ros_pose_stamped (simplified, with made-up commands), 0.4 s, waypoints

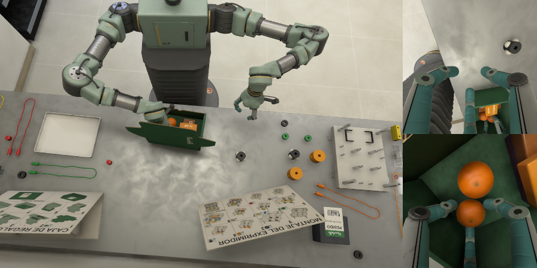R 457 -71 31, 0 0 -100, 94 35 0, 53, tips 0 -33 147, 31 17 147, -30 18 147. L 416 311 160, 14 -1 -99, 96 26 13, 44, tips 0 30 147, 26 -15 147, -26 -15 147. Base. Camera 830 87 1149, -30 2 -95, 1 100 2
right_pose: {position: {x: 0.4571, y: -0.0713, z: 0.0308}, orientation: {x: -0.571, y: -0.821, z: -0.001, w: 0.001}}
right_gripper: {position: 0.0526}
right_thumb: {thumb_x: 0.0000, thumb_y: -0.0332, thumb_z: 0.1466}
right_index: {index_x: 0.0306, index_y: 0.0170, index_z: 0.1466}
right_middle: {middle_x: -0.0298, middle_y: 0.0177, middle_z: 0.1465}
left_pose: {position: {x: 0.4156, y: 0.3115, z: 0.1599}, orientation: {x: 0.607, y: 0.791, z: 0.037, w: 0.058}}
left_gripper: {position: 0.0443}
left_thumb: {thumb_x: 0.0000, thumb_y: 0.0300, thumb_z: 0.1469}
left_index: {index_x: 0.0263, index_y: -0.0153, index_z: 0.1471}
left_middle: {middle_x: -0.0260, middle_y: -0.0149, middle_z: 0.1469}
base: {forward: 0.0000, left: 0.0000, turn_left: 0.000}

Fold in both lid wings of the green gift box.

right_pose: {position: {x: 0.4573, y: -0.0707, z: 0.0437}, orientation: {x: -0.571, y: -0.821, z: 0.001, w: -0.003}}
right_gripper: {position: 0.0554}
right_thumb: {thumb_x: 0.0000, thumb_y: -0.0356, thumb_z: 0.1466}
right_index: {index_x: 0.0310, index_y: 0.0170, index_z: 0.1465}
right_middle: {middle_x: -0.0301, middle_y: 0.0177, middle_z: 0.1465}
left_pose: {position: {x: 0.4157, y: 0.3111, z: 0.1600}, orientation: {x: 0.606, y: 0.792, z: 0.034, w: 0.060}}
left_gripper: {position: 0.0442}
left_thumb: {thumb_x: 0.0000, thumb_y: 0.0301, thumb_z: 0.1469}
left_index: {index_x: 0.0266, index_y: -0.0152, index_z: 0.1472}
left_middle: {middle_x: -0.0260, middle_y: -0.0150, middle_z: 0.1469}
base: {forward: 0.0001, left: -0.0002, turn_left: 0.000}
